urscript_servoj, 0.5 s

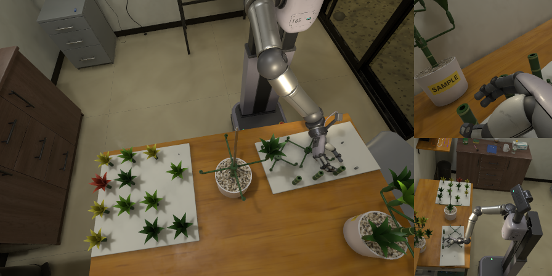R joints 80 8 44 78 -2 70 36, 616 26 66, 76 57 -31, 60 -80 0, 35, tips 13 16 104, 20 63 105, 5 63 106, -8 34 55. Torso joints 843. Base. Camera 827 -409 807, -48 -1 -88, 13 99 -9
servoj([1.3993, 0.1441, 0.7651, 1.3660, -0.0402, 1.2282, 0.6208])
rq_move(145)
set_thumb([0.013, 0.016, 0.104])
set_index([0.020, 0.063, 0.105])
set_middle([0.005, 0.063, 0.106])
set_ring([-0.008, 0.034, 0.055])
set_torso([0.843])
set_base([0.000, 0.000, 0.0000])

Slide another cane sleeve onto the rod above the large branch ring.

servoj([1.3638, 0.0927, 0.7785, 1.2464, -0.0230, 1.1628, 0.6154])
set_thumb([0.013, 0.015, 0.104])
set_middle([0.005, 0.063, 0.105])
set_ring([-0.009, 0.034, 0.055])
